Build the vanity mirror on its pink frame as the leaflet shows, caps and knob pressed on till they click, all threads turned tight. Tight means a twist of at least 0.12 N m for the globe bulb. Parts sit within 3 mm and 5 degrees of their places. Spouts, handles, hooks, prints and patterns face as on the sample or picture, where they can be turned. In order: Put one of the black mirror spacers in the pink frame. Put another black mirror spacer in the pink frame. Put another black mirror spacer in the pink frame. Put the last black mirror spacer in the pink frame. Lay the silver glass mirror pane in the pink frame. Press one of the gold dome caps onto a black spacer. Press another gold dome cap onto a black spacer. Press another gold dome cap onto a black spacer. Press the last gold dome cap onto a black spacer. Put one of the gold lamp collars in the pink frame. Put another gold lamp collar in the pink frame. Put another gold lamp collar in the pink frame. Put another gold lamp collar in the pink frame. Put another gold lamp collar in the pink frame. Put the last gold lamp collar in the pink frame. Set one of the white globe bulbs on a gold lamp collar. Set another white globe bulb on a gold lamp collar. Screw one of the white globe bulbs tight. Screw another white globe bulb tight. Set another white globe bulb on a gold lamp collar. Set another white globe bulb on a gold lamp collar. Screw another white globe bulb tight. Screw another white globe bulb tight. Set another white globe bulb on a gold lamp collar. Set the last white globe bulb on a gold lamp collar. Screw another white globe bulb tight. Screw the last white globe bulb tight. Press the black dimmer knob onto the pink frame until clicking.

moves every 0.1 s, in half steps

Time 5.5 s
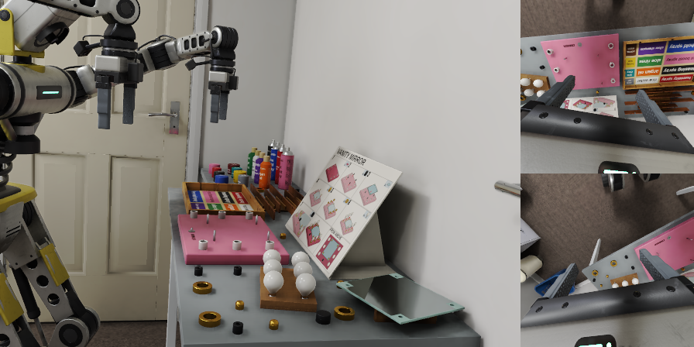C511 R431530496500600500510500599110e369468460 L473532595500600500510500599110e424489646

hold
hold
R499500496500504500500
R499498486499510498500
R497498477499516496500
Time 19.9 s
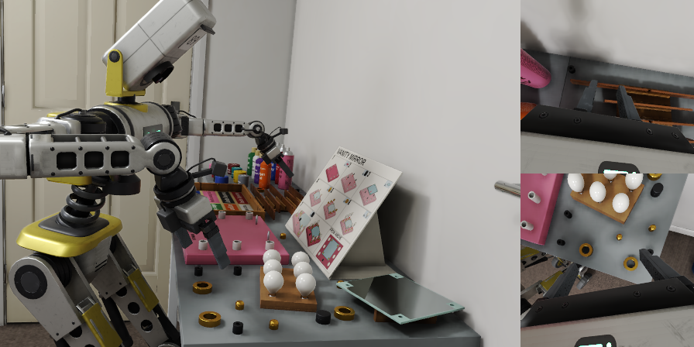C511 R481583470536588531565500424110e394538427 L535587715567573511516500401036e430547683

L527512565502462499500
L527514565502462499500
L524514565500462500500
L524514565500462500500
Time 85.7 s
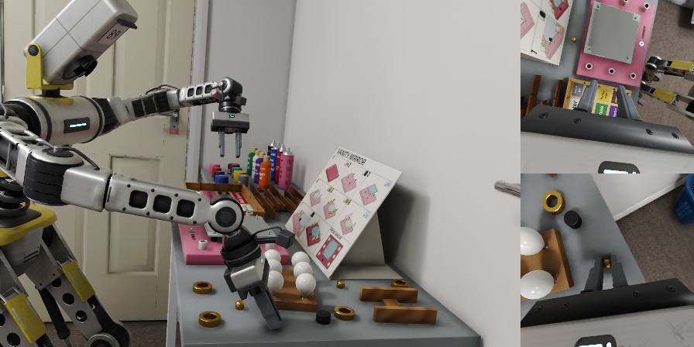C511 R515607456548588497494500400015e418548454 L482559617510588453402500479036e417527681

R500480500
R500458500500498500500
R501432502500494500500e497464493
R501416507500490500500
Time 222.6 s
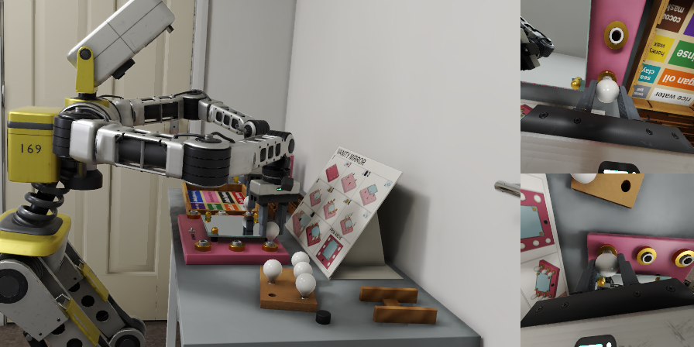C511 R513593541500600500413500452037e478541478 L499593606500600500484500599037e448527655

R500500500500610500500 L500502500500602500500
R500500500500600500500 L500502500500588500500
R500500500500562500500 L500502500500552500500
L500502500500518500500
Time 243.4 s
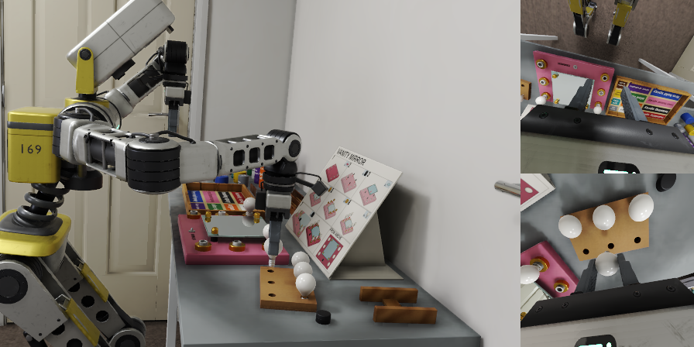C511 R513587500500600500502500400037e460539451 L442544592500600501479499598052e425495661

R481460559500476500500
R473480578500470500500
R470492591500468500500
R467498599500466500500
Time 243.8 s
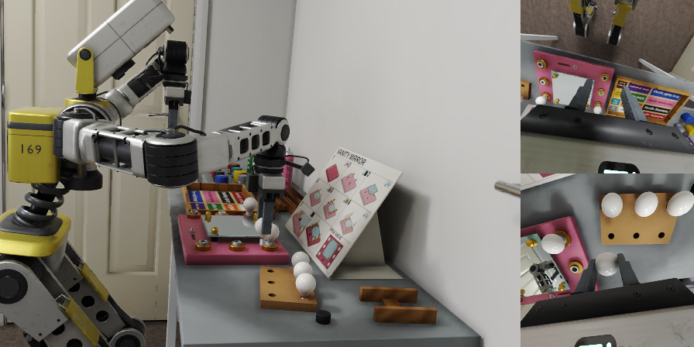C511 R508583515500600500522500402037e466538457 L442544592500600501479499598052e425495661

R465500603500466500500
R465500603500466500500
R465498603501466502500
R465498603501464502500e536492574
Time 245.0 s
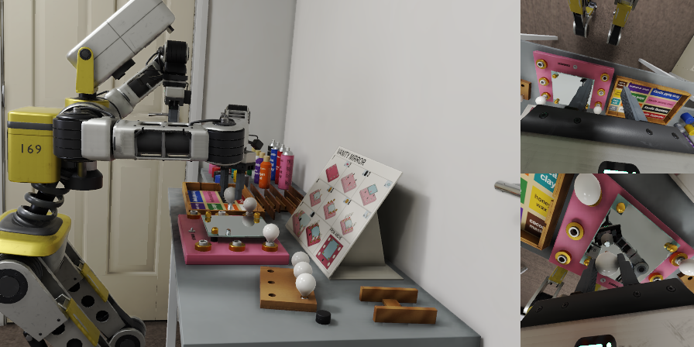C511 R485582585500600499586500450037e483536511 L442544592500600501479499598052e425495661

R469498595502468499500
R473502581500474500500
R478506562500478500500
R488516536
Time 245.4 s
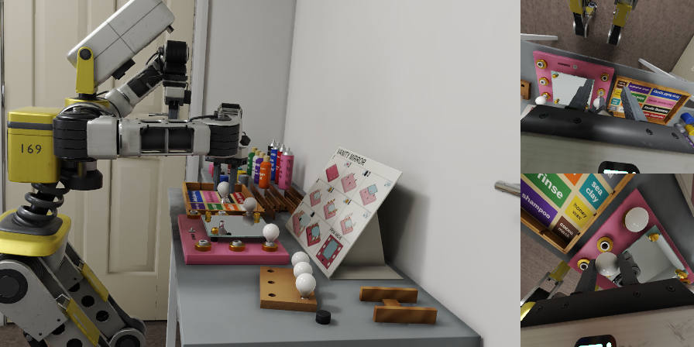C511 R479583601500600499594500467037e480535528 L442544592500600501479499598052e425495661

R496524514503494500500
R500522503
R500514500
R500508500
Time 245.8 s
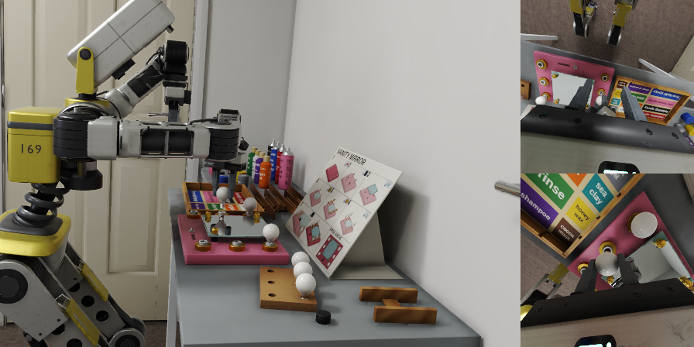C511 R479587602500600500595500468037e479537530 L442544592500600501479499598052e425495661

R500504500
R500502500
hold
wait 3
R502504499
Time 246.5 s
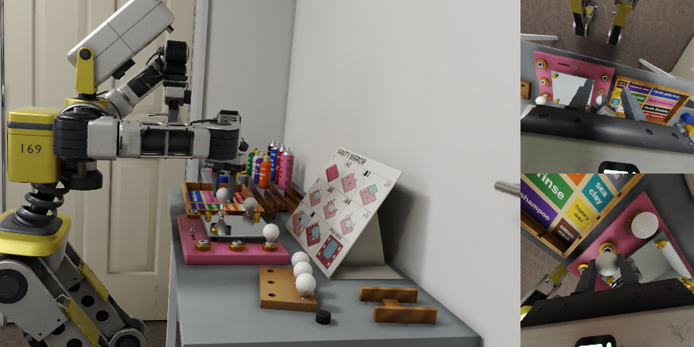C511 R479587602500600500595500468037e479538529 L442544592500600500479499598052e425495661

R503508500
R503510500
R500510500
R500510500
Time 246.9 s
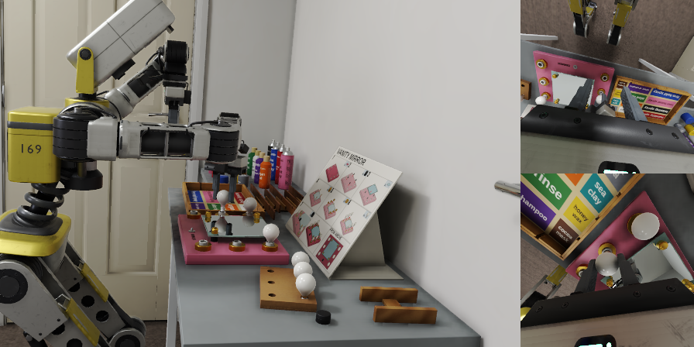C511 R480589602500600500595501468037e479539529 L442544592500600500479499598052e425495661

R500508500
R500508500
R500508500
R500508500
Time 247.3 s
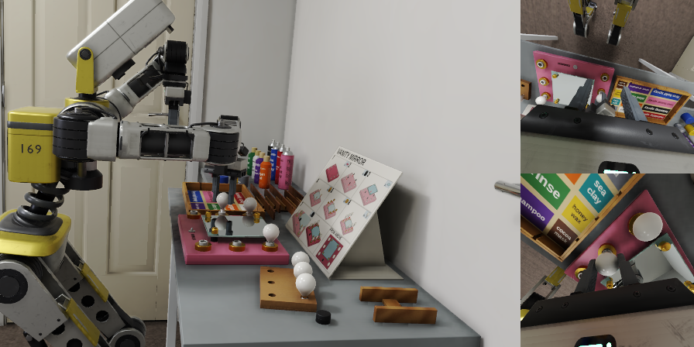C511 R480591602500600500595501468037e479540529 L442544592500600500479499598052e425495661

R500506500
R500504500
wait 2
R500504500500500500521
hold
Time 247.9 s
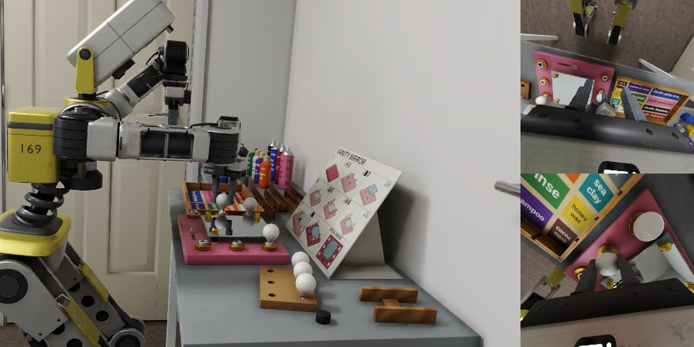C511 R479592601500600500595500468046e479540529 L442544591500600501479499598052e425495661

hold
hold
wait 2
R500480500500498500500
R502458499500496500500
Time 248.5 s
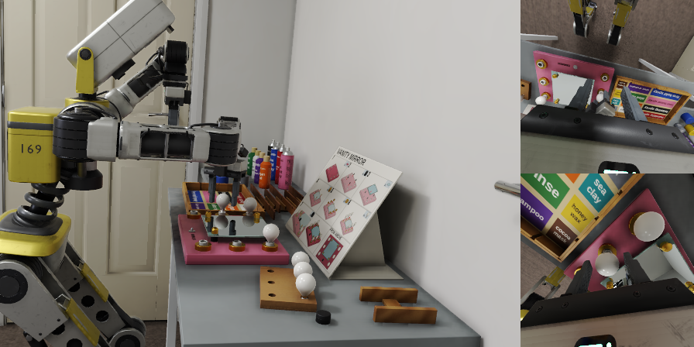C511 R480591601500600500595500469058e479539529 L442544592500600500479499598052e425495661

R503436495499488498500
R509426485499482498500
R519434467500478500500
R531450446500478500500
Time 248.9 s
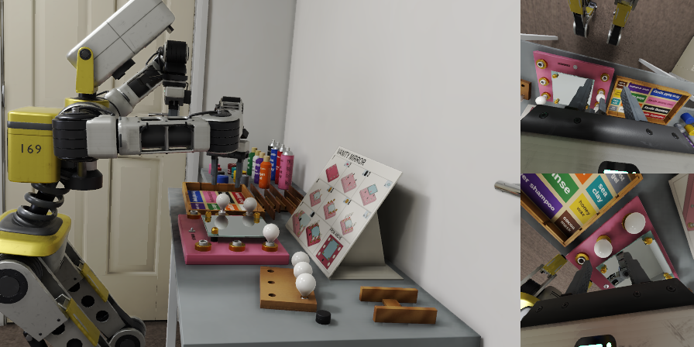C511 R482576598500600500598500480058e480532526 L442544592500600500479500598052e425495661

R542474430500476500500
R547494418498476501500
R551508410498474501500
R552510409500474500500
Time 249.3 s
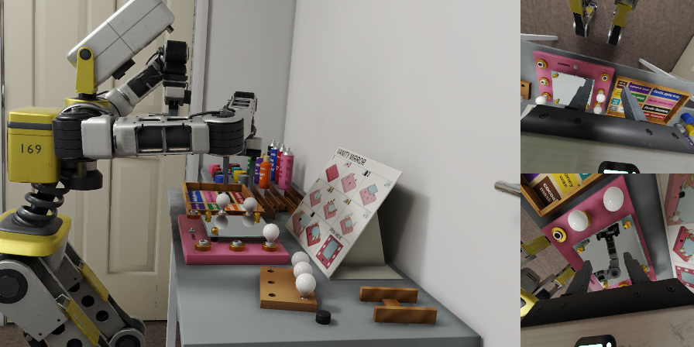C511 R490573583500600500600500496058e483532510 L442544592500600500479500598052e425495661

R554510408500472500500
R554512408498472501500
R554512408498472501500
R554510408500472500500
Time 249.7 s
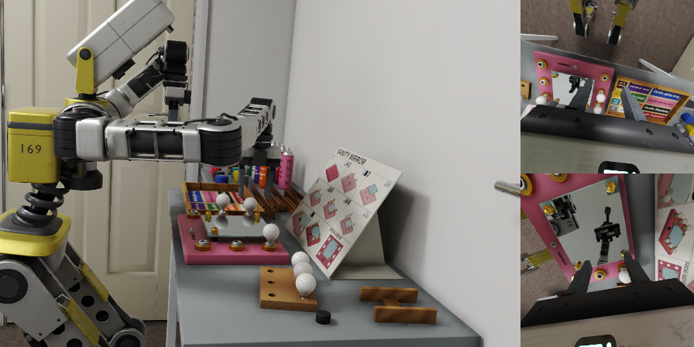C511 R503576560500600500598500519058e482534493 L442544592500600500479500598052e425495661

R553510406500472500500
R553512406500472500500
R554512408500472500500
R554510408499474498500
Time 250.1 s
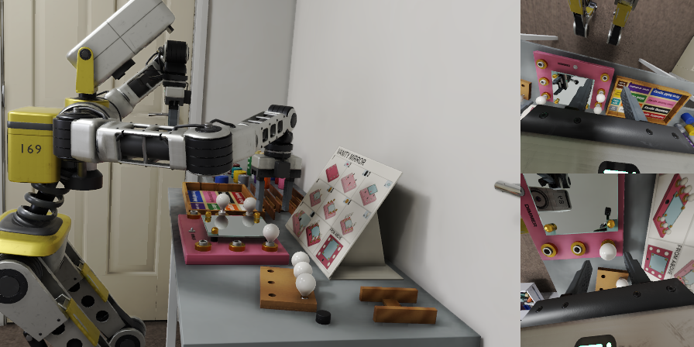C511 R514578540499600501592500539058e478536479 L442544592500600500479500598052e425495661

R554510408499474498500
R552510412500472500500
R547510421500474500500
R540512432499478498500
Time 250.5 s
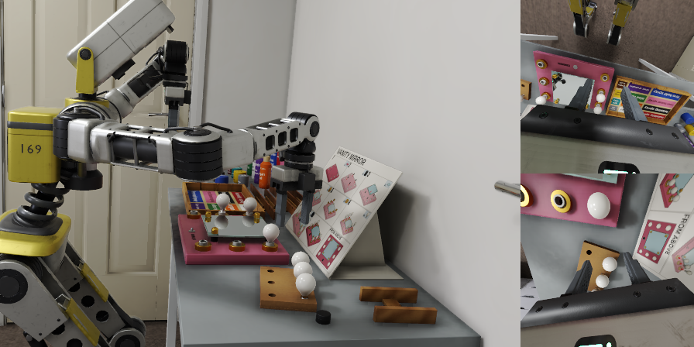C511 R525580521500600501582500557058e475537471 L442544591500600500479500598052e425495661

R528524449499482498500
R519536467500486500500
R512538483500490500500
R503532495
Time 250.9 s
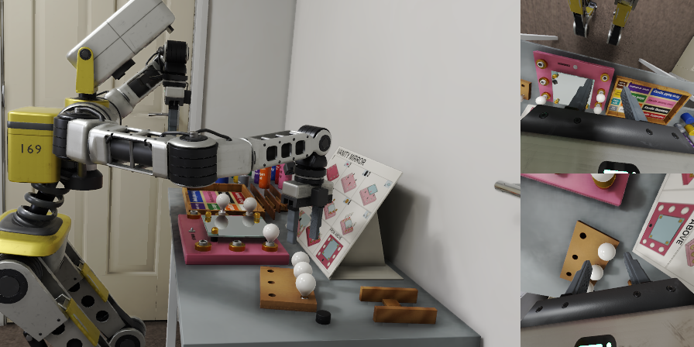C511 R530587513500600500576500565058e473540468 L442544592500600500479499598052e425495661

R500520500500498500500
R500512500
hold
hold
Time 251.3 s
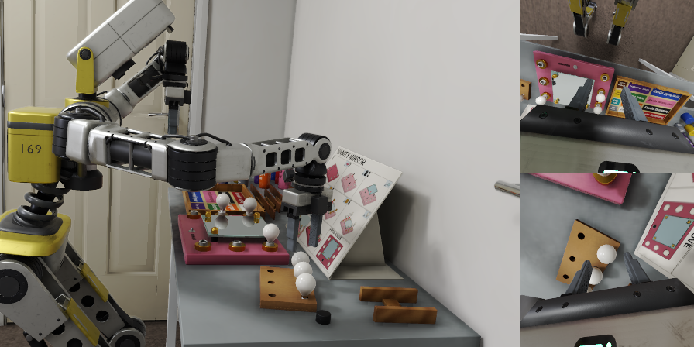C511 R530590512500600500575500566058e473541468 L442544592500600501479499598052e425495661

hold
R498506501
R496514501
R497520500
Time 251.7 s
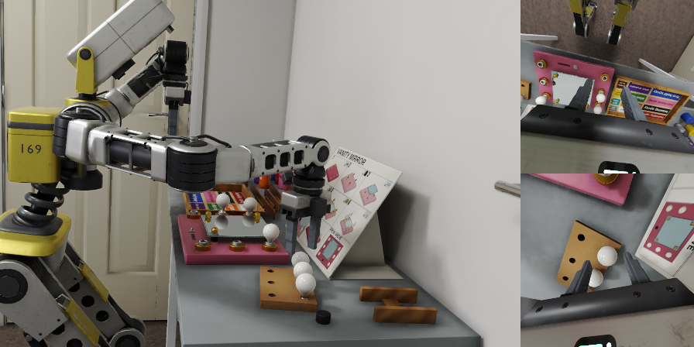C511 R529592513500600500575500566058e473542468 L442544592500600501479499598052e425495661

R500522500
R500522500
R500522500
R500520500
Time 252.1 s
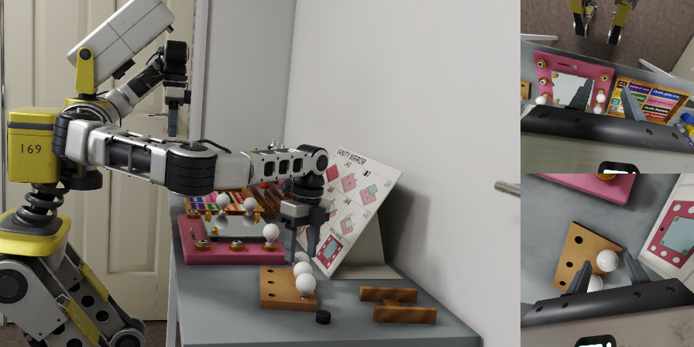C511 R529597513500600500575500566058e473544468 L442544592500600501479499598052e425495661

R500520500
R500516500
R500510500
hold
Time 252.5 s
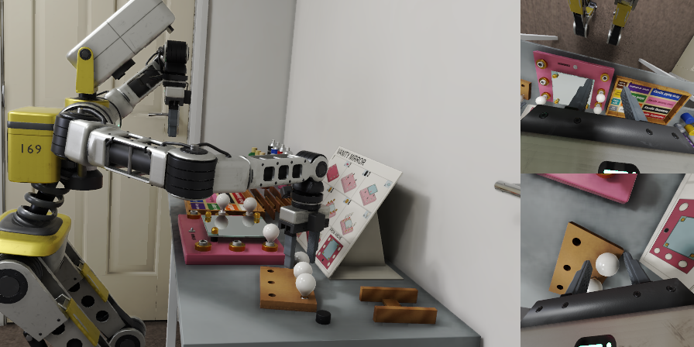C511 R529600513500600500575500566058e473545468 L442544592500600501479499598052e425495661

hold
hold
R500500500500500500477
hold
hold
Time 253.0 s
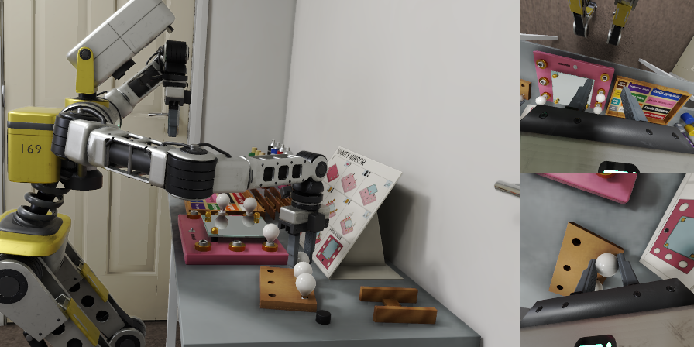C511 R529600513500600500575500566037e473545468 L442544592500600500479499598052e425495661

hold
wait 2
R500478500 L514510504500488500500
R498456501500498500500 L529522507500474500500
R492438506500490500500 L537530511500466500500
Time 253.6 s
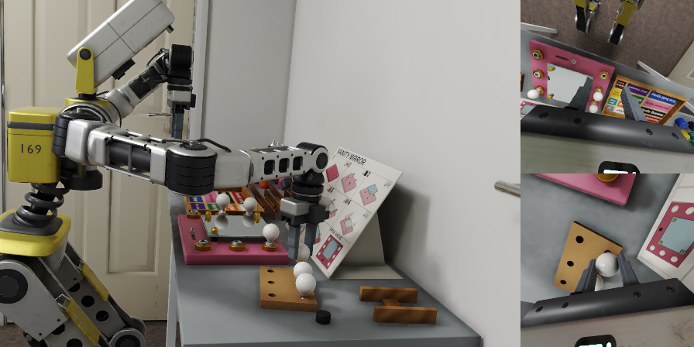C511 R529594513500600500574500567037e473543468 L446547593500600500467499594052e426496661

R480432514500482500500 L540532511500464500500
R460444527500476500500 L540532511500464500500e506506501
R440462541500474500500 L542532510500462500500
R423480552500470500500 L542532510499462498500
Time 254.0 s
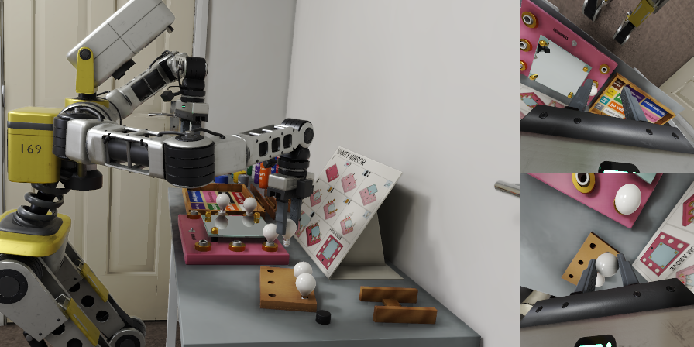C511 R519583520500600500561499579037e472539466 L455554595499600500442499581052e428498661

R411490559498468501500 L541534513499462498500
R408498561498468501500e503494503 L541532513502462499500
R411498559500468500500 L542532510502464499500
R425500550501472502500 L542532510500464500500
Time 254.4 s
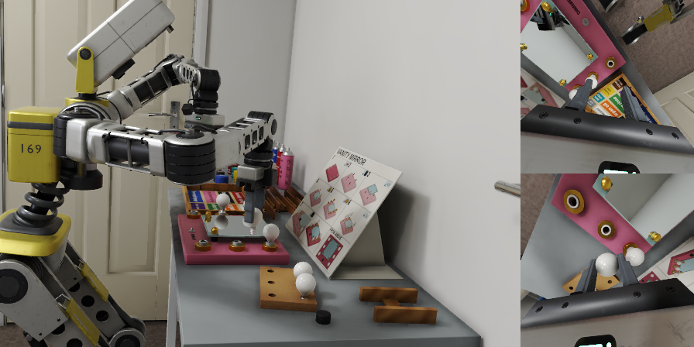C511 R500582533501600500540500592037e472538466 L464561597499600500422499562052e431500661

R440504541501478502500 L541532513500462500500
R464516526501488502500 L543534512500462500500e511504491
R483526511501494502500 L542534510500462497500e512504490
R495522504 L540532509500462497500
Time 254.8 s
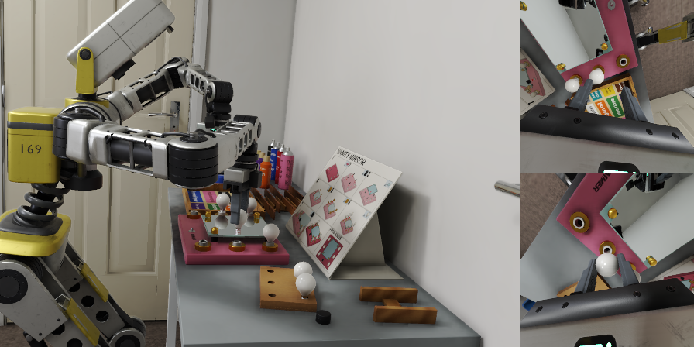C511 R493586537500600500532500595037e473540468 L473569600500600500407500537052e434502659

R500514500 L537536511500462500500
R500508500 L530542509500464500500
R500506500 L522546505500466500500
L510542502500474500500
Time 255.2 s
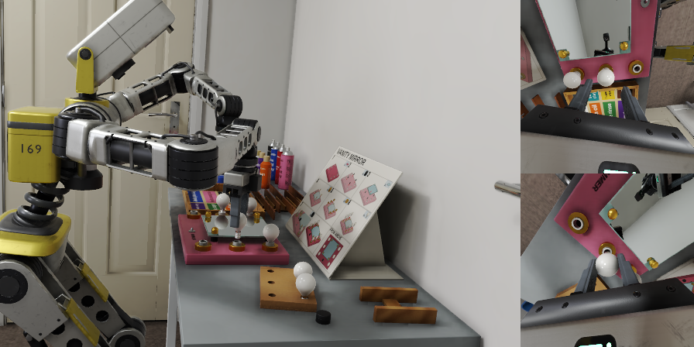C511 R493587537500600500532500595037e473541468 L479578601499600500401499511052e438505658

L503534500502484499500
L500522500
L500510500
hold
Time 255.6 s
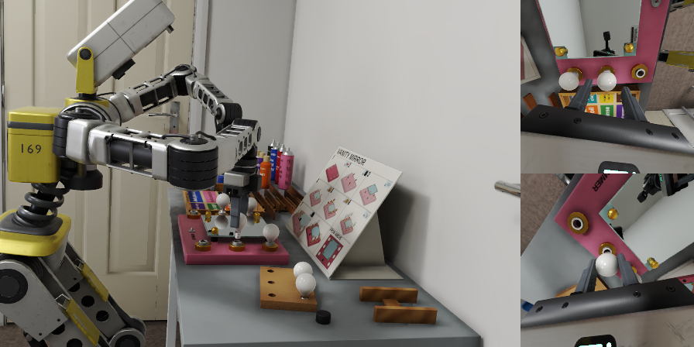C511 R493587537500600501532500595037e473541468 L479582601500600501400500506052e439507657

hold
L500500500
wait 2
R500504500 L501508502
R500508500 L500516503
R500510500 L500524503
R500510500 L501530502e506508498
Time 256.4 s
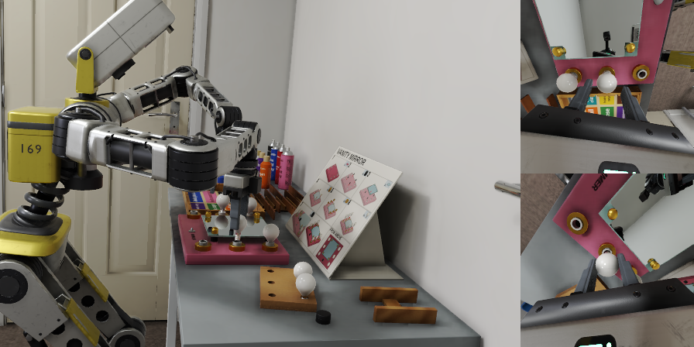C511 R493588537500600500532500595037e473541468 L479584602500600501400500507052e440509658

R502510499 L500532500e507508497
R502510499 L500530500e507510497
R500508500 L500522500
R499508498 L500512500
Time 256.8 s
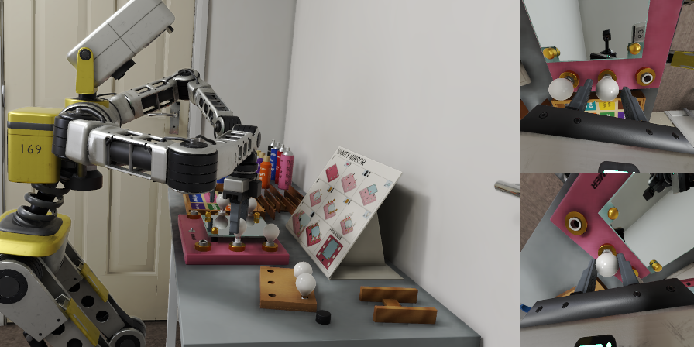C511 R493591537500600501532500595037e473542468 L480591602500600501400500507052e441511657

R499506498
R500506500
hold
hold
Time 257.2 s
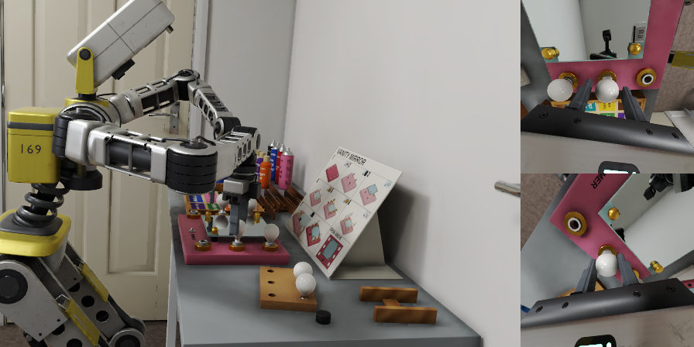C511 R493591537500600501532500595037e473543468 L479592602500600501400500507052e442511657

R500504500498536501500 L500500500500500500484
R500504500498574501500
R500504500500596500500
R500504500499606498500 L500500500498502501497
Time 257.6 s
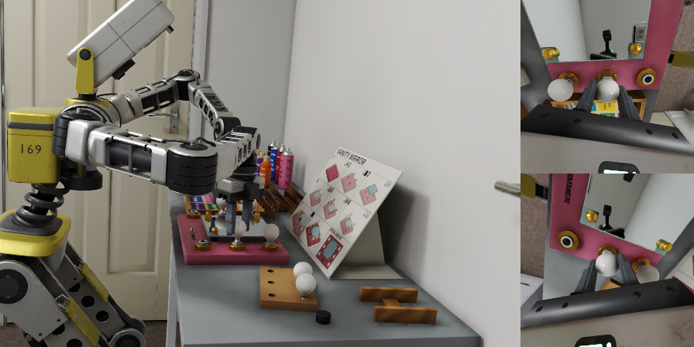C511 R493592537500600501570500572037e473543468 L480592602500600501400500507037e441511657

R500504500498612501500e501498502 L500500500498516501500
R499504498500614500500 L500500500500532500500
R499504498500612500500 L500500500500552500500
R499504498498612501500 L500500500500568500500
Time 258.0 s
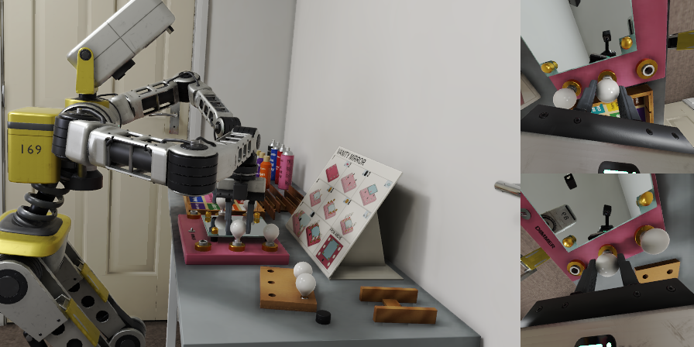C511 R493592537500600500600500497037e473543468 L480592602500600500404500529037e442512658

R499504498498612501500 L500500500500574500500
R499502498498612501500 L500500500500576500500e499506506
R497502500500614500500 L499500498500576500500
R497502500500614500500 L497500500500576500500
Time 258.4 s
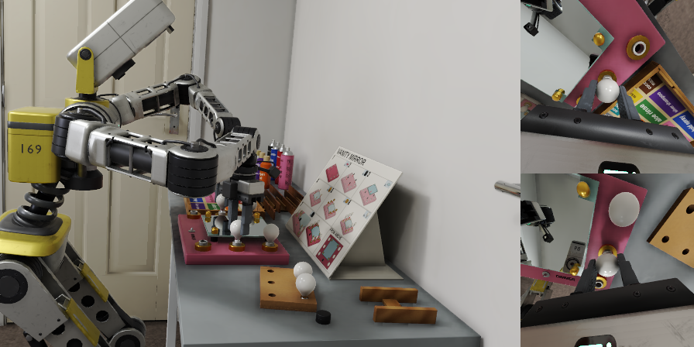C511 R494592537501600500557500418037e473544468 L480592602500600500440500580037e442514659

R497502500500612503500e500500500 L497500500498576501500
R497502500500612503500 L497500500498576501500
R497502500500612500500 L497500500500576500500
R496502501500610500500 L498500501500576500500e498506504
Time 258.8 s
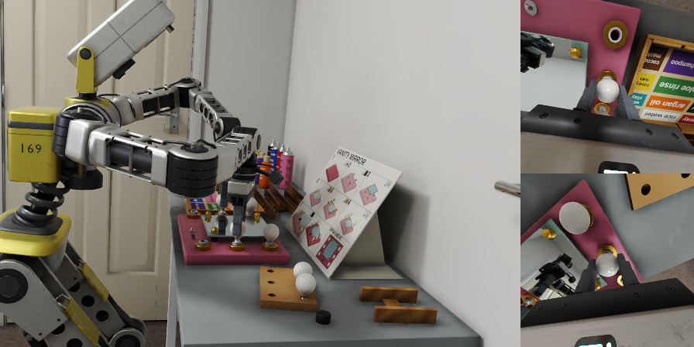C511 R494592537501600500477500403037e473544468 L480592602500600500493500600037e442517660

R496502501501610502500e500500500 L498500501498576501500
R496502501501612502500 L498500501500576500500
R496502501500612500500 L498500501500576500500
R497502503500610500500 L498500501498574501500
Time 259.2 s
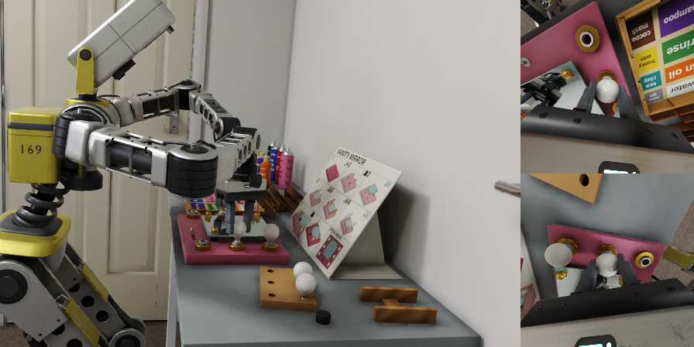C511 R494592537500600500418500442037e473544468 L480592601500600500542500591037e442519660

R497502503501600502500 L498500501500560500500
R497502503501586502500 L498500501500544500500e500498500
R497502503500552500500 L498500501500524503500
R497502503500518500500
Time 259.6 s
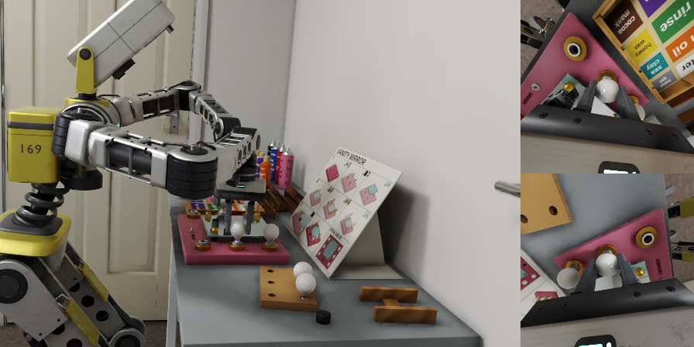C511 R493592537500600500400500499037e473545468 L480592601500600500570500571037e442520661

hold
hold
R498502501501454502511 L498500501500478500511
R498502501501408502500 L498500501500452500500
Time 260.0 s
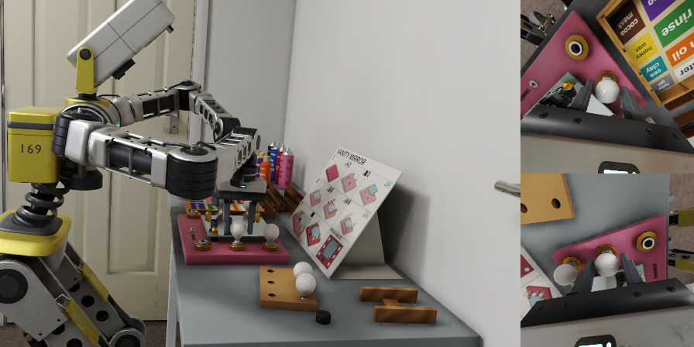C511 R493592537500600500402500478048e473545468 L479592602500600500562500579048e442519661

R498500501500388500500 L500500500500424500500
R500500500500388500500e500492500 L500500500500406500500e499488496
R501500502500388500500 L500500500500398500500
R501498502500388500500 L500500500500396500500
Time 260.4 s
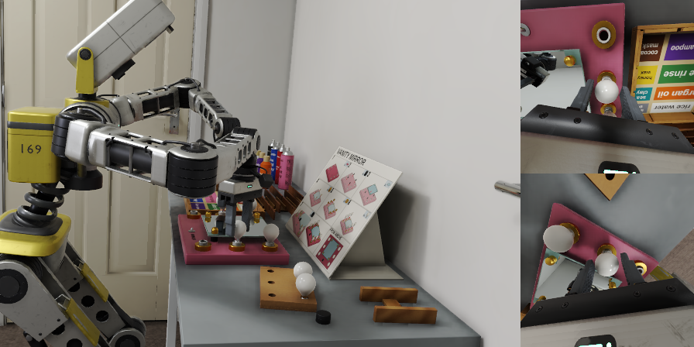C511 R493592537500600500451500413048e473544468 L479592602500600500497500600048e442518660

R500500500500390500500 L500500500500394500500e499484493
R500500500501390502500 L500500500500394500500
R500500500501388502500 L500500500500394500500
R500500500502388499500 L500500500500394500500
